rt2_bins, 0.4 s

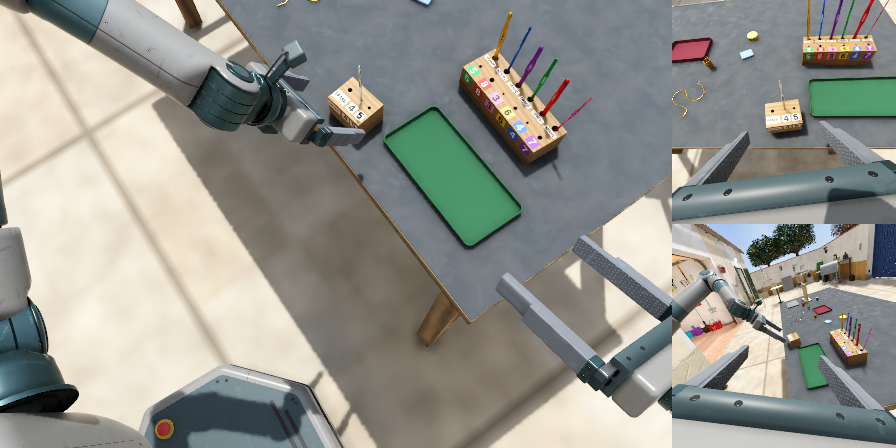R 655 4 255, -10 95 -30, 91 -4 -42, 128. L 583 414 89, 57 12 -81, 20 -98 0, 128. Camera 400 -24 871, 11 31 -94, 86 -51 -7

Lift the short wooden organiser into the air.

0 129 128 128 128 128 128 0 154 133 97 131 118 128 48
